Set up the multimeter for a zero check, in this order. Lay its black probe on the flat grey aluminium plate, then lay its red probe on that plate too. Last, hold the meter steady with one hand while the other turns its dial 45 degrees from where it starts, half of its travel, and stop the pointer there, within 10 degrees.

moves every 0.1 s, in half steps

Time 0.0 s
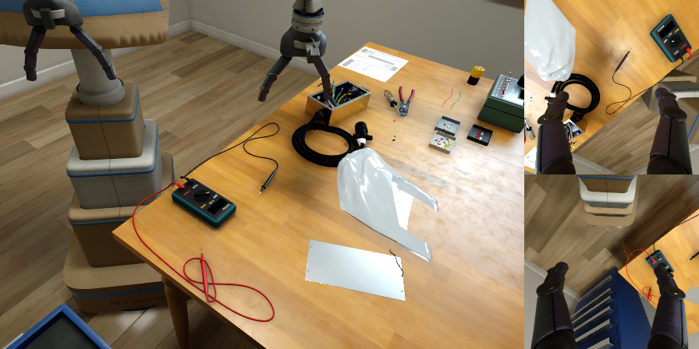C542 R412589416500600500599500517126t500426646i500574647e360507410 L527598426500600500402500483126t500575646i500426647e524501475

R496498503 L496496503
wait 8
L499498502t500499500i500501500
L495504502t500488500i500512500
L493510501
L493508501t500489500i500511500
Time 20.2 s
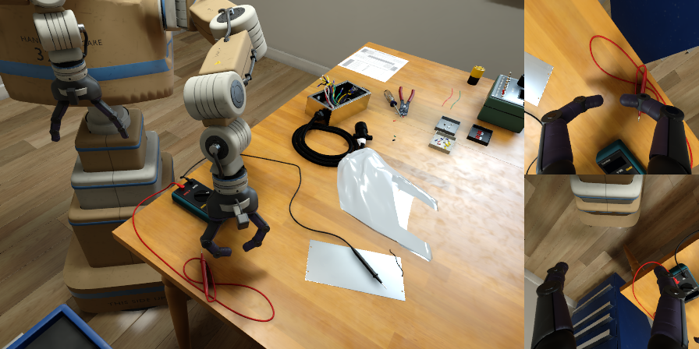C542 R412626416500600500598500517126t500426646i500574647e361548407 L497645351510596475405502469021t500519630i500481631e494566423

L413552492511518506500
L432554495509514505500
L454548498505510503500
L477530501
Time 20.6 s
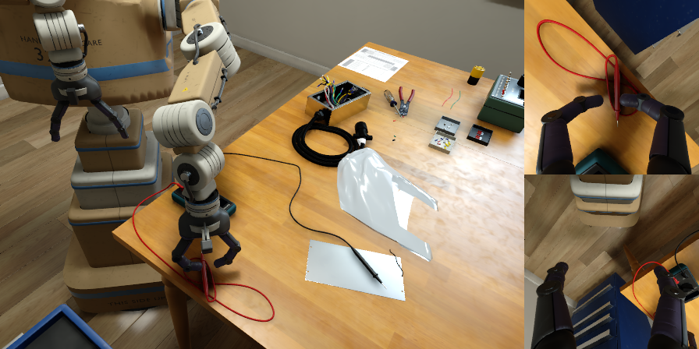C542 R412626416500600500598500517126t500426646i500574647e361548407 L485656350506598480403501477021t500519630i500481631e481573417

hold
L497498505499500502500
hold
Lt500497500i500504500
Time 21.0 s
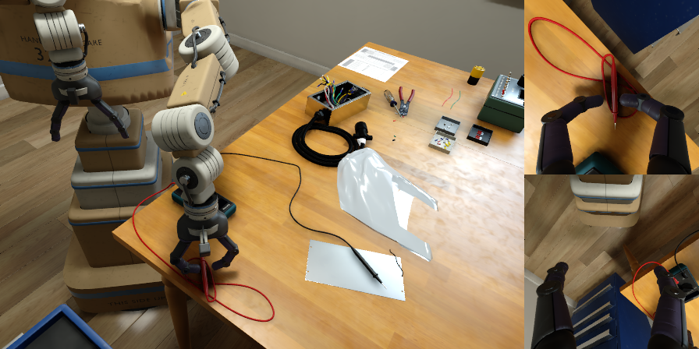C542 R412626416500600500598500517126t500426646i500574647e361548407 L484656350505598480403500478021t500519630i500481631e480575417

L496500503t500499499i500503499
L496502500t500498500i500502500
L493504501t500499499i500502499
L493504501t500499500i500501500
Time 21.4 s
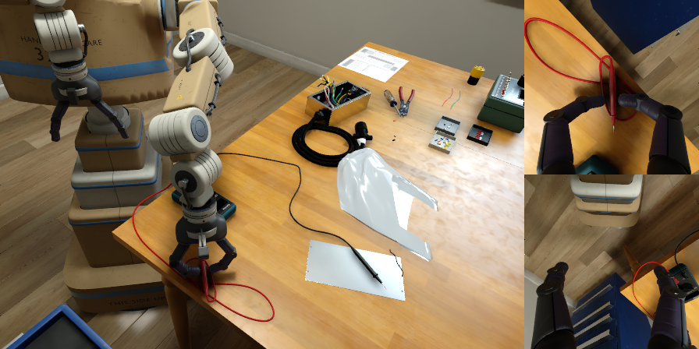C542 R412626416500600500598500517126t500426646i500574647e361548407 L484657349505598480403500478017t500517630i500484630e478576416

L496506503i500503499
L498506504t500499501i500501501
L497506505499500502500t500498499i500503499
L497506505t500499500i500499500
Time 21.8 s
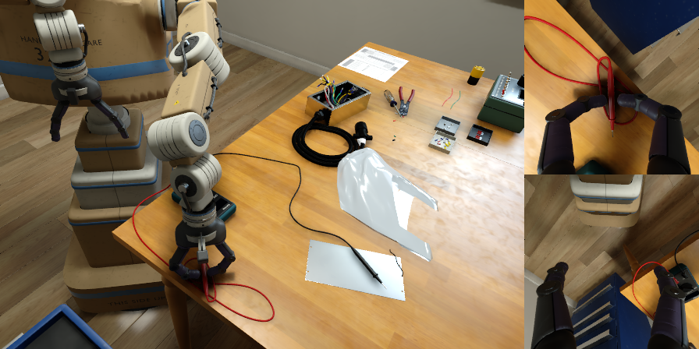C542 R412626416500600500598500517126t500426646i500574647e361548407 L483660348504598480403499478013t500516630i500486630e476578416

L499508506i500499500
L498508508
L498506508
L499506506
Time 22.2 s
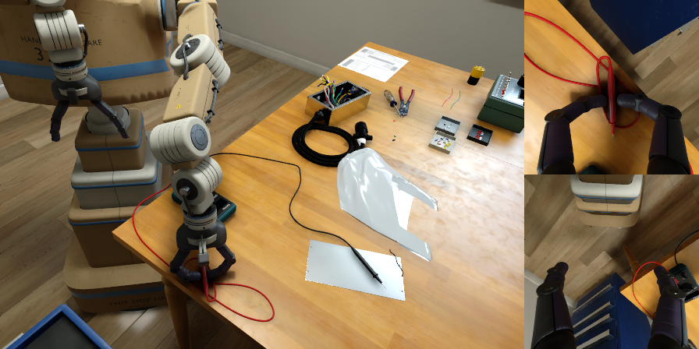C542 R412626416500600500598500517126t500426646i500574647e361548407 L484662348504598480403499478013t500516630i500486630e476579416

L497504505
L497494505i500499502
L496494507
hold
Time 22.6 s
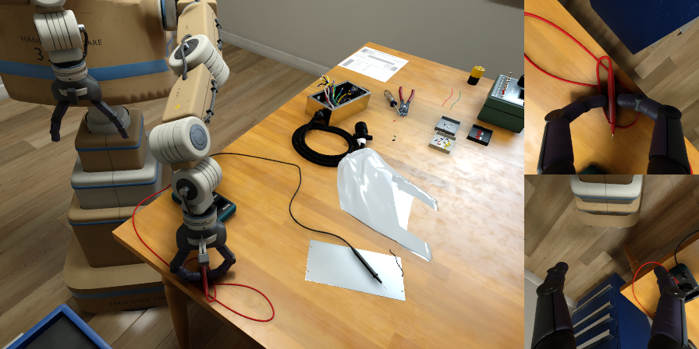C542 R412626416500600500599500517126t500426646i500574647e361548407 L484662348504598480403499478014t500516630i500485630e476579416

Li500499502
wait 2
Lt500495501i500505501
Lt500495500i500505500
Li500505500
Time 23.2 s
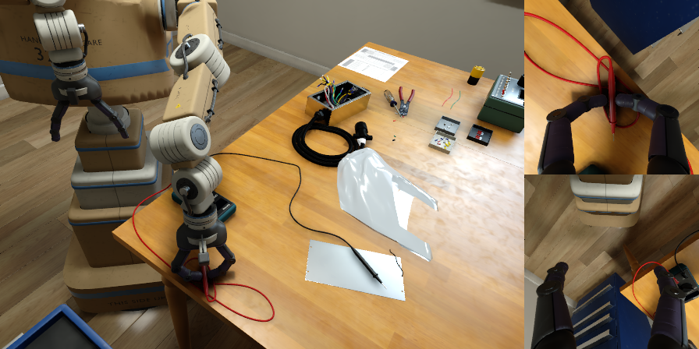C542 R412626416500600500598500517126t500426646i500574647e361548407 L484661348504598480403500478008t500512630i500487631e476579416

Lt500496500i500506500
Lt500501500i500501500
Lt500499498i500505497
Lt500497497i500507496
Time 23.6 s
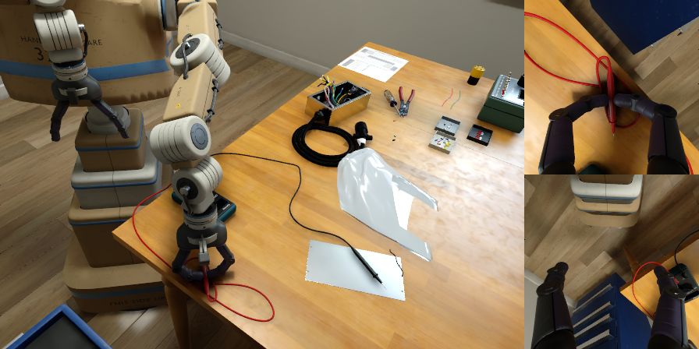C542 R412626416500600500598500517126t500426646i500574647e361548407 L484661348504598480403499478006t500511630i500489631e476579416

hold
Lt500497499
L497496505
Li500505498
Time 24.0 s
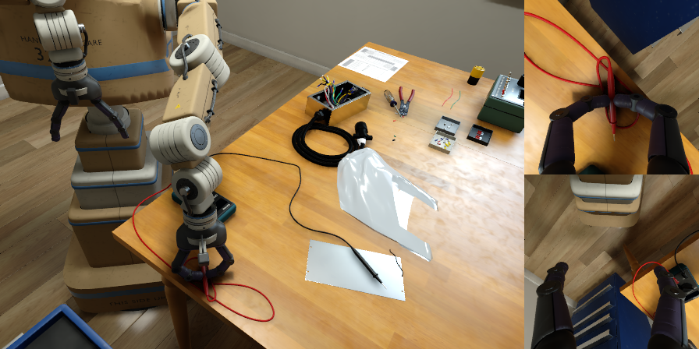C542 R412626416500600500598500517126t500426646i500574647e361548407 L484661348504598480403499478004t500511630i500490630e476579416

hold
L499492506500498500500
L502474508500492500500
L508456511502484501500
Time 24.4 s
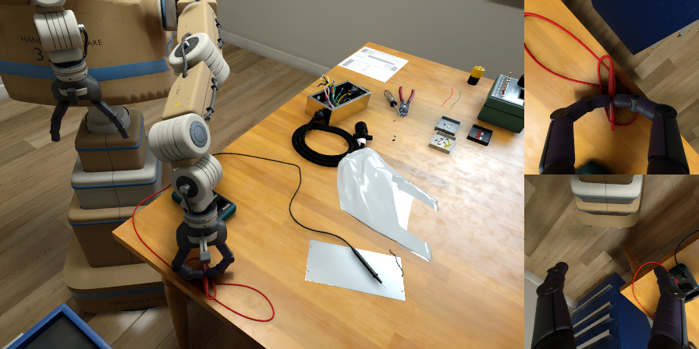C542 R412626416500600500598500517126t500426646i500574647e361548407 L484659348504598480403499474003t500510630i500491630e476578416

L518440517505468503500
L525440525508452507500t500496498i500506497
L527456530507440508500i500507497
L526482537509438509500t500495497i500508496
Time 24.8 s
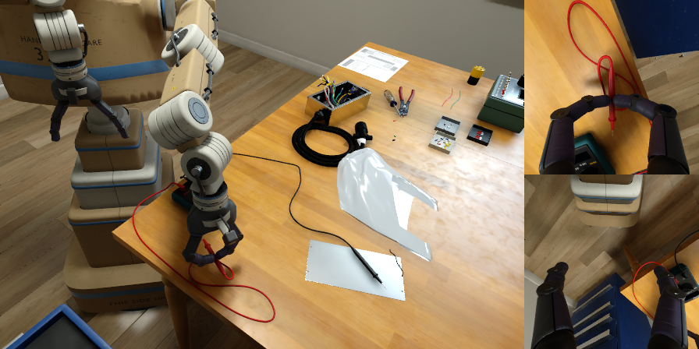C542 R412626416500600500598500517126t500426646i500574647e361548407 L490650352505599487418496442003t500510630i500491630e473575416

L527494538509436509500i500509495
L527496538509436509500t500494497i500510495
L526498537508436511500i500510494e531492506
L526496537506436510500e541484509
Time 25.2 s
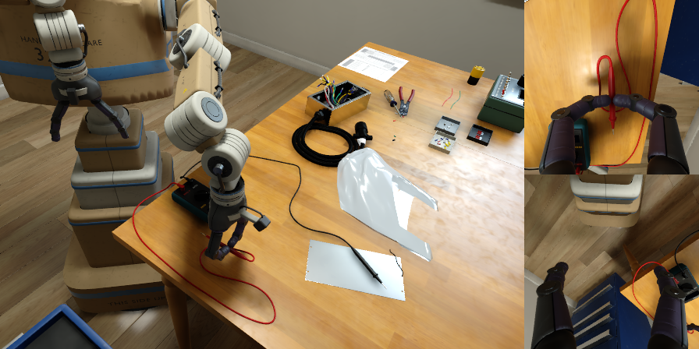C542 R412626416500600500598500517126t500426646i500574647e361548407 L496649358502600494452496412002t500510630i500491630e476574416

L527496535505434512500e543486510
L528496531503436511500e539492512
L528498529503436511500e542492511
L529498527500436512500e550492518
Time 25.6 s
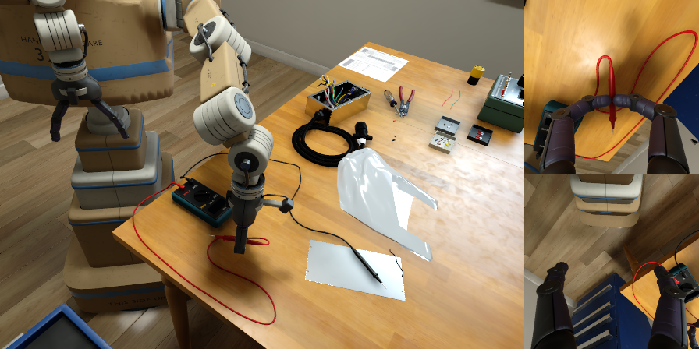C542 R412626416500600500598500517126t500426646i500574647e361548407 L502650363496600496497496400002t500510630i500491630e486571419

L530496525498436512500e557494522
L531494523496436511500e565490526
L530496521496436511500
L529496518493436512500
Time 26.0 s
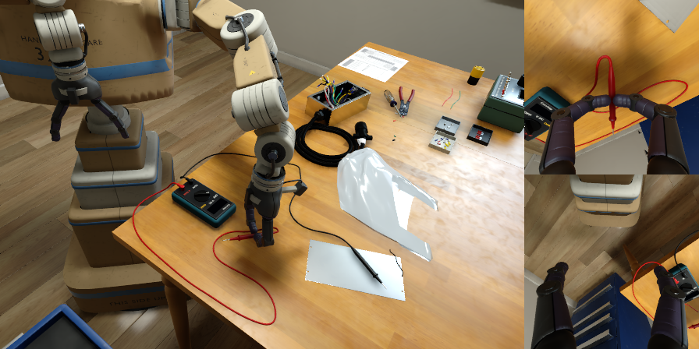C542 R412626416500600500598500517126t500426646i500574647e361548407 L509649367490599490542495410002t500510630i500491630e499569425

L530498516493436512500
L531496514492436511500
L532498513492434511500
L531498510491436509500
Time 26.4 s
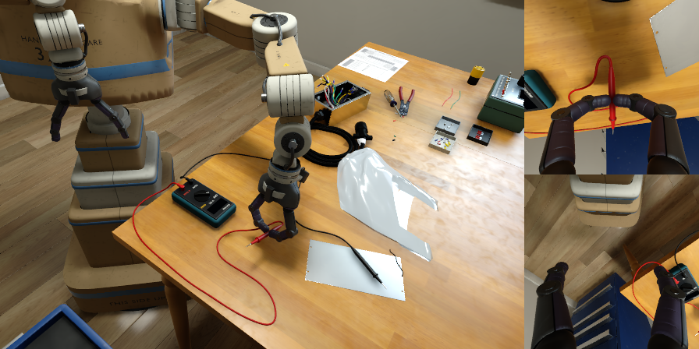C542 R412626416500600500598500517126t500426646i500574647e361548407 L516649368490597479579495438002t500510630i500491630e512571434

L533496506489436508500
L534496505490436506500
L535496503488436505500
L534498500488436505500
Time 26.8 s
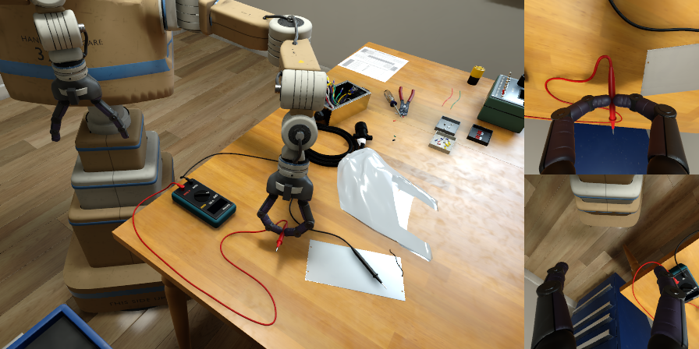C542 R412626416500600500598500517126t500426646i500574647e361548406 L523649369496595470596496474002t500510630i500491630e520574442

L538498498487436502500
L540496494487434500500
L538496493488436498500
L539496491486436497500
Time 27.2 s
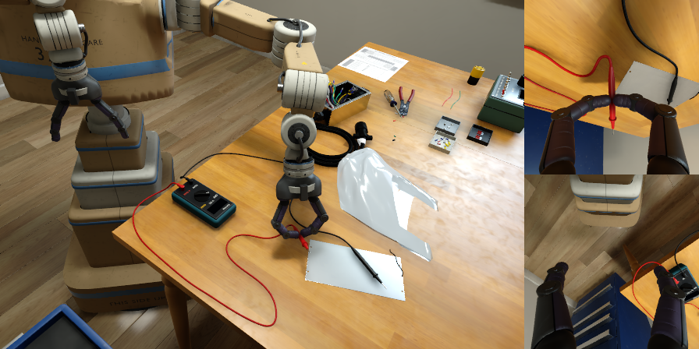C542 R412626416500600500598500517126t500426646i500574647e361548406 L533649367514592463597496526002t500510630i500491630e523577446

L540496490486436497500
L542498489486436497500
L547506485487434495500
L550520484489440496500
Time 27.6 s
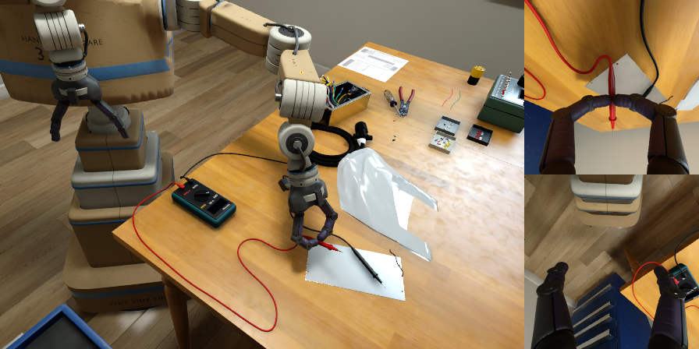C542 R412626416500600500598500517126t500426646i500574647e361548406 L541650364530588464579498562002t500510630i500491630e520580442

L550538484491450495500
L546548486494464494500
L533540490496480495500
L521524495497490496500
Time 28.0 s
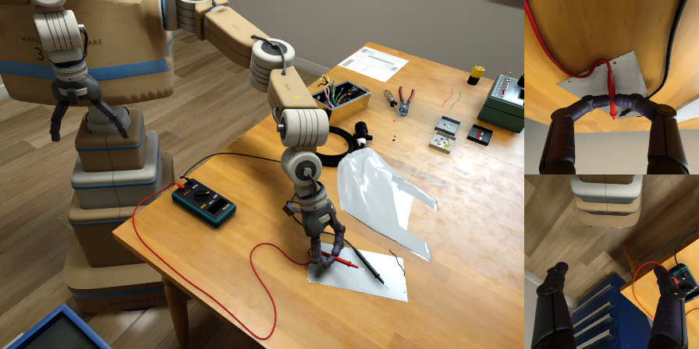C542 R412626416500600500598500517126t500426646i500574647e361548407 L552660361541586470558500581003t500510630i500491630e511585434

L509508500
Li500509495
hold
hold
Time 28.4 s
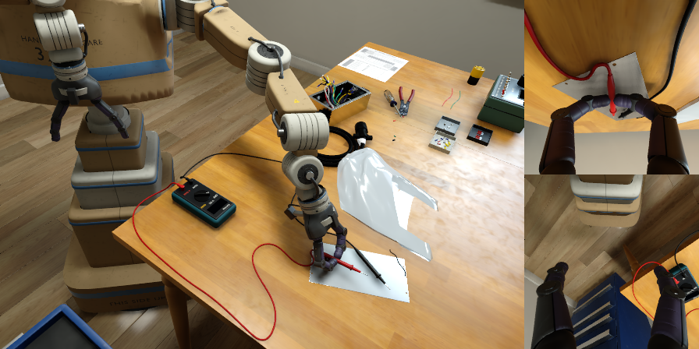C542 R412626416500600500598500517126t500426646i500574647e361548407 L553660360542586471557500582003t500511630i500491631e509586432

Lt500494496
hold
hold
L496496507
hold
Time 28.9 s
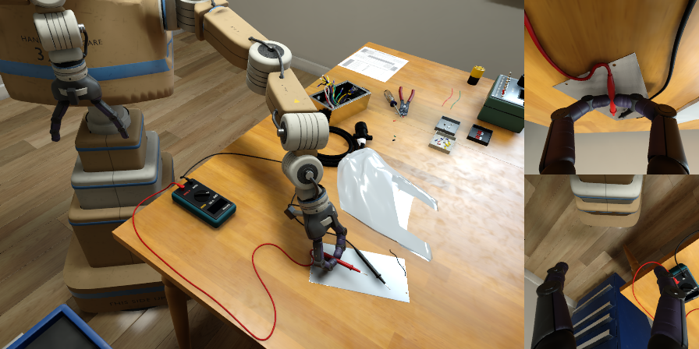C542 R412626416500600500598500517126t500426646i500574647e361548407 L553660361542586471558500582003t500511630i500491631e510586433

hold
hold
Lt500496497i500507496
Lt500499499i500502499
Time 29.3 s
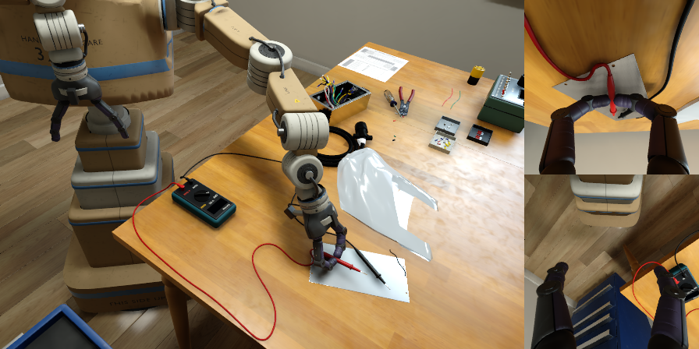C542 R412626416500600500598500517126t500426646i500574647e361548407 L553660361542586471558500582003t500511630i500491631e510586433

Lt500501500i500499500
Lt500503500i500496500
Lt500506500i500494500
Lt500508500i500491500
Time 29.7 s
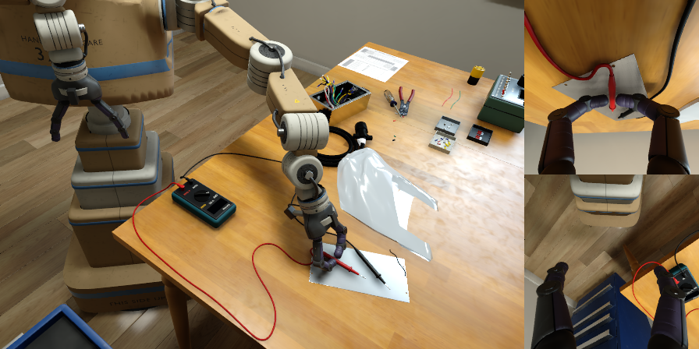C542 R412626416500600500598500517126t500426646i500574647e361548407 L553661361542586471558500582011t500515630i500487631e510586433

hold
hold
hold
hold
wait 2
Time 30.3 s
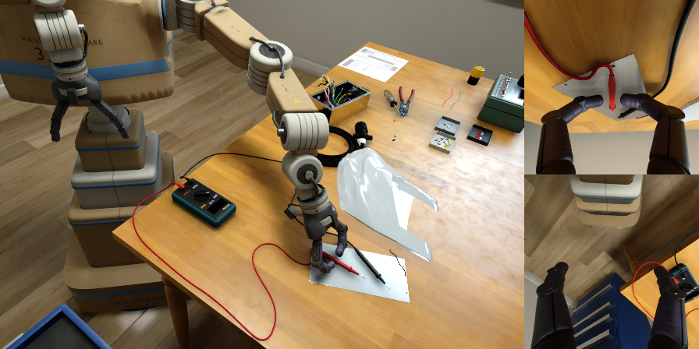C542 R412626416500600500598500517126t500426646i500574647e361548407 L553660361542586471558500582022t500520630i500481631e510586433

R502498501502506496500t500506500i500493500e495500497 L489472508499498502500
R506500501505514491500t500512500i500488500e487494495 L478446511501494503500
R512502502509522487500i500489500e478494490 L462424520501490507500
R516502500511528483500t500505501i500497501e475500487 L444418528503484511500
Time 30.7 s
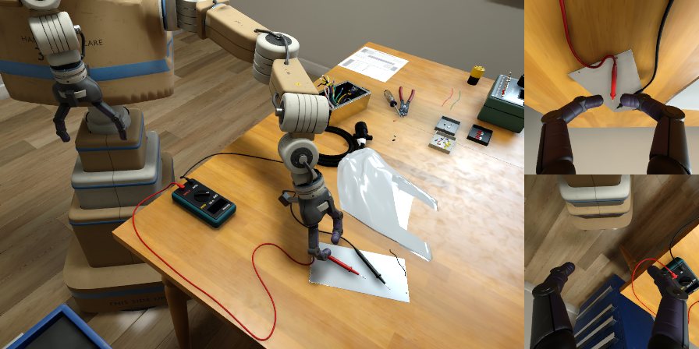C542 R414627416505600504600495508110t500436646i500563647e358547406 L549652362541587472554501584022t500520630i500481631e513581435

R516502500511528483500t500510502i500483502e475506484 L433430534504482514500
R514500499511526483500t500499500i500498500e476512482 L426448535503480515500e492462493
R515502501510526485500t500500499e486512488 L420464538504478518500e491442495
R518502501511530483500t500498499i500501499e476528478 L406474547506474519500e489428494
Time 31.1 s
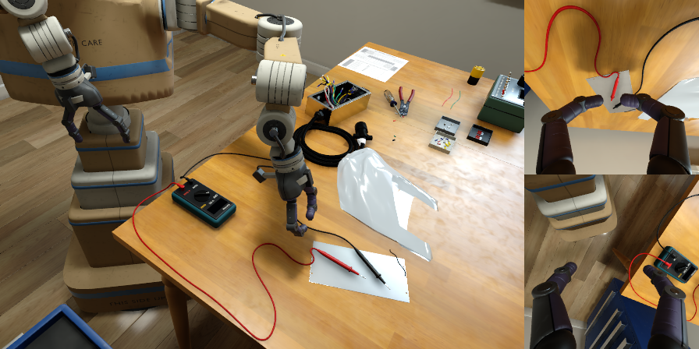C542 R418628416517598509598484488101t500439647i500557648e353549402 L535641369536591478543505590022t500520630i500481631e514572436

R518502501512532482500t500514501i500480500 L400484555506470522500e484430496
R518504501513530480500t500504500i500496500 L396492557508468523500e484450496
R520504502513530480500t500498499i500506499 L397496556507468524500e486462497
R520504502513532480500 L395498555507470524500e484464496
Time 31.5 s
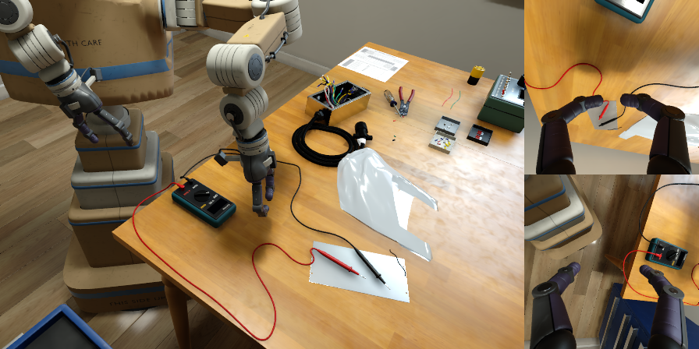C542 R423629415532594513590474465090t500444647i500551648e348556397 L514639380526596488522507597022t500520630i500481631e512561436

R520502502514532483500 L395498555507470524500e485464499
R518502501512532482500 L395502555507470524500e483466498
R518504501512532482500 L396508553507470524500e485472499
R520502502512532482500 L397514551506470522500e484476496
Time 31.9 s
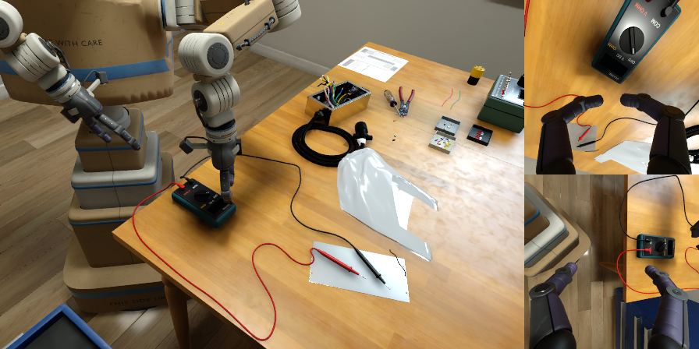C542 R428630415548587512573468440103t500440646i500560647e343563394 L490641392510599496497504600022t500520630i500481631e510553437

R520502502512532482500 L405520549506472522500e491492495
R520502502512530482500 L426522540505480516500e498512492
R520506502513532480500 L449520527504486514500e502522492
R520504502513532480500 L474512513e500512496
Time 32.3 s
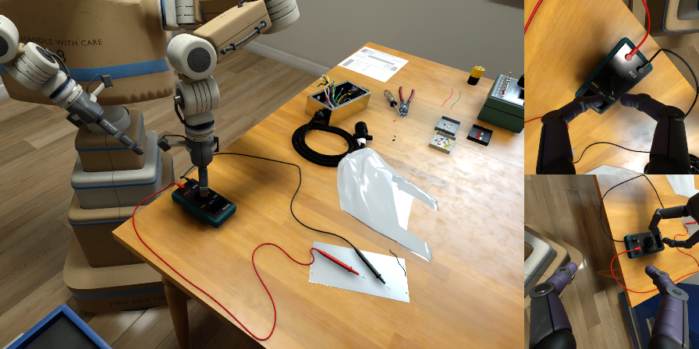C542 R433631415561579507553466422103t500440646i500560647e340571392 L477645398501600500483501599022t500520630i500481631e509554436

R519504503512532482500 Le499504497
R520504502512532482500
R521504503512532482500e499566502
R521504503513532480500e504614514
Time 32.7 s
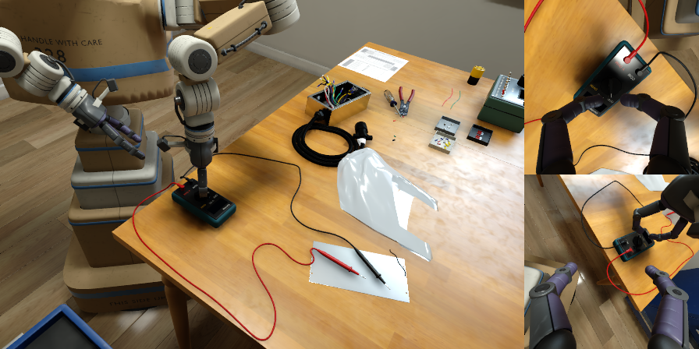C542 R438632415571570499530468410103t500440646i500560647e339581392 L477646398500600500483500599022t500520630i500481631e509554436

R520502504513532480500e512640529
R519502503512532482500e516632543
R521504503512532482500e517612548
R522506501511532481500e513590548
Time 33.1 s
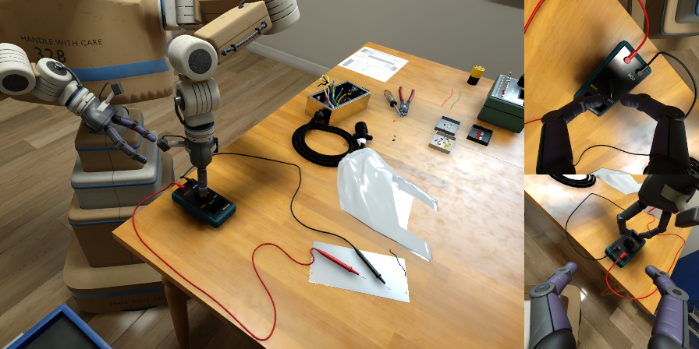C542 R443633415578562490508475404103t500439646i500560647e342606400 L477646398500600500483500599022t500520630i500481631e509554436

R522508501511532481500e508580548
R524510502512532482500e503582556
R527516501512532482500e494580561
R530524500512532482500e486564551
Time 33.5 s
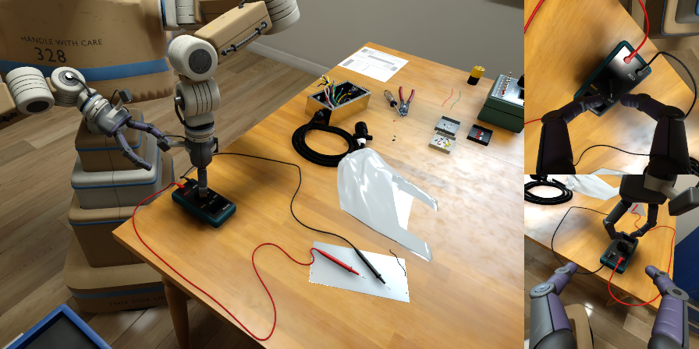C542 R449636414581553475480485403103t500439646i500560647e344623411 L477646398500600500483500599022t500520630i500481631e509554436

R530534496512532482500
R534546489512532482500
R532552483510530482500
R529548484507524483500
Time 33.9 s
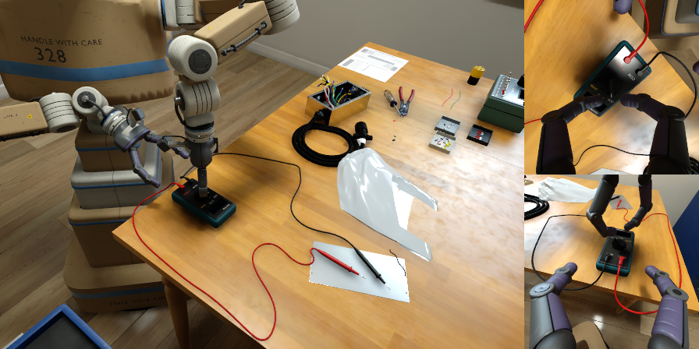C542 R456646412580547462459497409103t500439646i500560647e344627415 L477646398500600500483500599022t500520630i500481631e509554436

R520534488504516489500
R510516494
R501502498499502497500
hold
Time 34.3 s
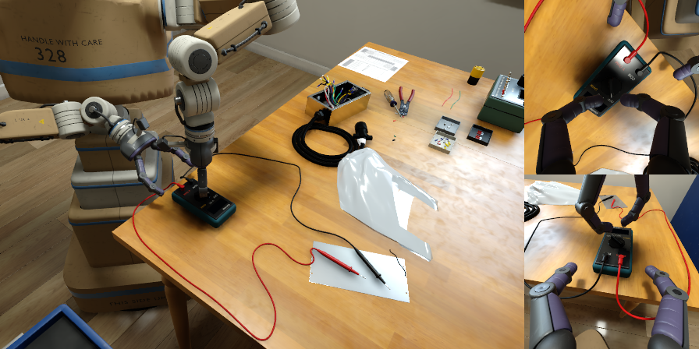C542 R458650410580544459454500411103t500439646i500560647e347627416 L477646398500600500483500599022t500520630i500481631e509554436

hold
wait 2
R498494504 L498496499
hold
L499498502
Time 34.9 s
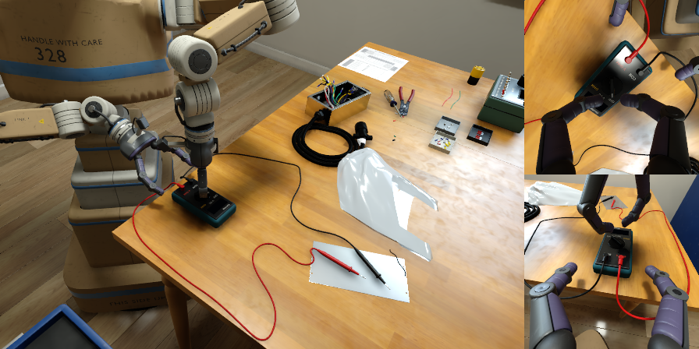C542 R458649410580544459454500411103t500439646i500560647e347626415 L477646398500600500483500599022t500520630i500481631e509554436

hold
hold
R512514491498502499500t500507500i500496500e511496501 L496508498
R527530480e523498508 L495520497500502500500
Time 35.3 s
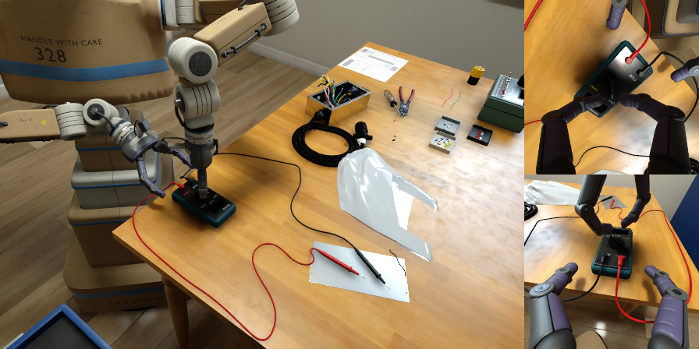C542 R460651409580544458453500412099t500443646i500558647e348626416 L477647398500600500484500599022t500520630i500481631e509555435

R536534476500502500500i500496500e529500514 L496528498
R537528479i500496500 L497526501
R523514487 L497520501498500499500
Rt500497500i500499500 L497514501
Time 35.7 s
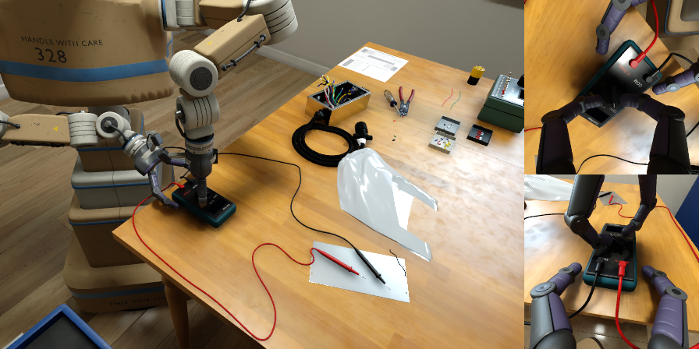C542 R467657405579544457453500412091t500446646i500554647e353626418 L477653397500600500484500599022t500520630i500481631e508558434

Rt500506500i500487500
Rt500501500i500499500 L499500502
Rt500509500i500486500
Rt500497500i500505500
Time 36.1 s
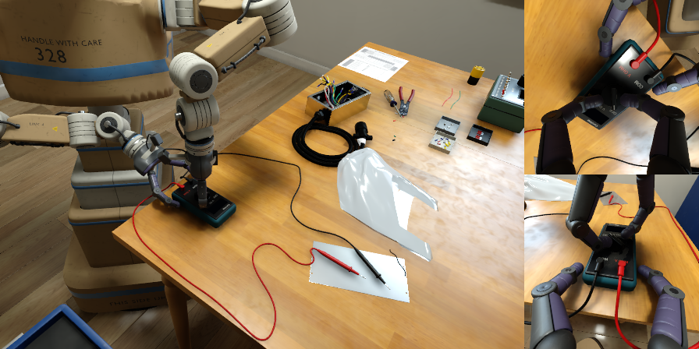C542 R466657405579544458453500412078t500451646i500546647e353626418 L477654397500600500484500599022t500520630i500481631e508559433

Rt500503500i500496500 Lt500494500i500505500
Rt500508500i500496500
Ri500496500 Li500505500
Rt500503500i500496500 Lt500497500i500505500
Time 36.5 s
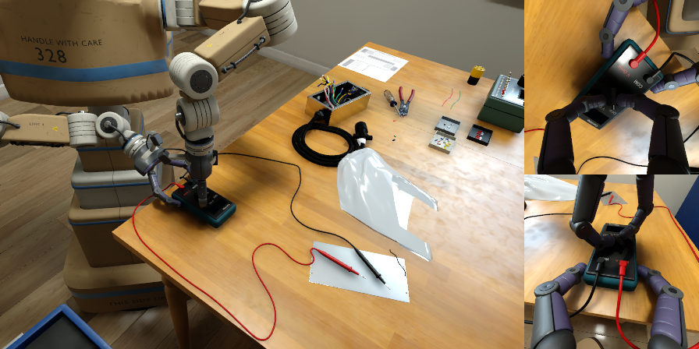C542 R466657405579544458453500412074t500455646i500546647e353626418 L477654397500600500484500599012t500514630i500486631e508559433

Ri500494499 Lt500498500i500505500
Rt500506499i500483498 Lt500497500i500505500
Rt500514499i500474496 Lt500502500i500505500
R498498504t500516498i500474496 Li500505500
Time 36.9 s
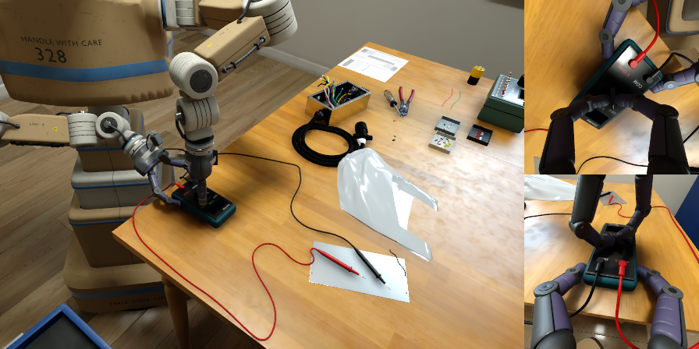C542 R466657405579544457453500412071t500455646i500543647e353626418 L477653397500600500484500599006t500514630i500491631e509559433

Rt500518498i500472495 Li500505500
Ri500472495 Lt500495498i500504497
Lt500490495i500508493
Lt500488493i500512490
Lt500490494i500512492
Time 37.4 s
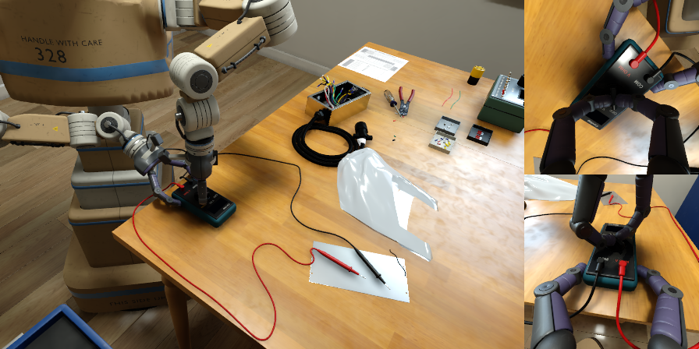C542 R466657405579544457453500412071t500456646i500543647e353626418 L477654397500600500484500599002t500512629i500493630e509559433

Lt500490495i500513492
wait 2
L497496501500510500500
L497496501502520501500
L497496501503526499500
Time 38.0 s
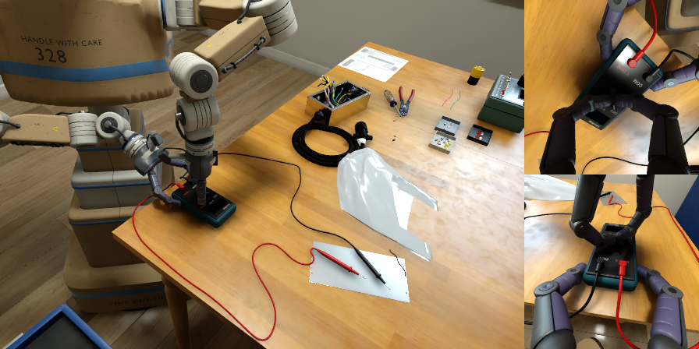C542 R466657405579544457453500412071t500456646i500543647e353626418 L477654397500600500491500600002t500512630i500493630e508559433

L497496501501530498500
L497496501500534500500
L497496501500536500500
L497496501500538500500
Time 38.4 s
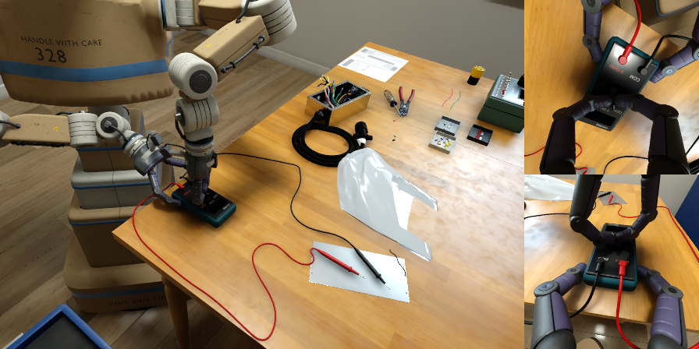C542 R466657405579544457453500412071t500456646i500543647e354626418 L477654397500600500511500599002t500512630i500493630e508558433

L497496501500538500500
L496496503500538500500e494490499
L498496504500536500500
L496496503500534500500
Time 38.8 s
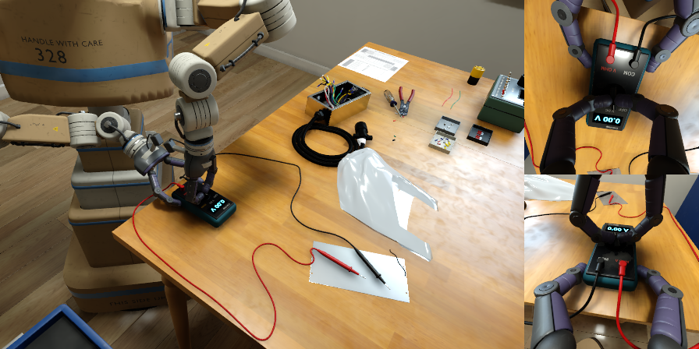C542 R466657405579544457453500412071t500456646i500543647e353626418 L476654397500600500540500592002t500512630i500493630e507557433

L499496502500532500500
L499496502501528498500
L499496502501522498500
L497496501500514500500
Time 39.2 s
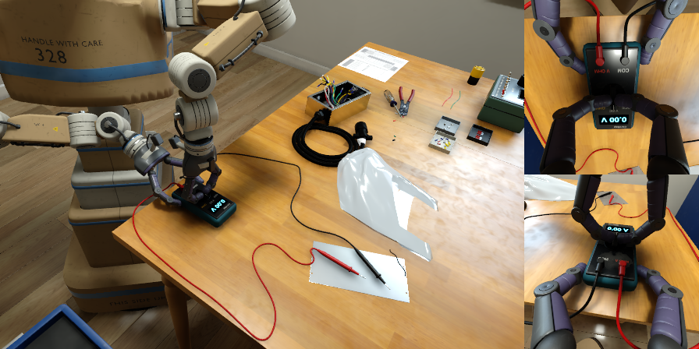C542 R467657405579544458453500412071t500456646i500543647e353626418 L477654398500600500556500583002t500512630i500493630e507556433

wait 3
Rt500513499i500478497 Lt500493496i500511494
Rt500504500i500493500 Lt500497499i500504498
Rt500499500i500501500 Lt500501500i500499500
Rt500497500i500503500 Lt500503500i500497500
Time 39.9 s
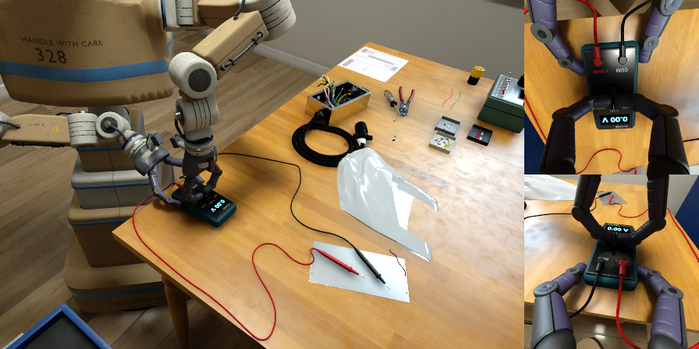C542 R466657405579544457453500412073t500455646i500545647e353626418 L476653397500600500560500580003t500512631i500492631e507556433

Rt500495500i500505500 Lt500505500i500495500
Rt500490500i500510500 Lt500510500i500488499
Rt500492500i500508500 Lt500507500i500490500
Rt500495500 Lt500502500i500493500
